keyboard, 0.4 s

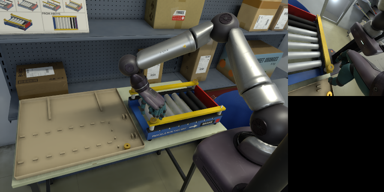R 106 557 630, 1 100 1, 96 0 -29, 40, tips 15 8 124, 15 83 125, 6 44 74, -10 41 66, -21 39 60. Base. Camera 710, 8 59 80, 99 -13 0

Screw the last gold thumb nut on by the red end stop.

> a10 f1 s6 e17 x17 thumb 0 2 0 index 0 -6 0
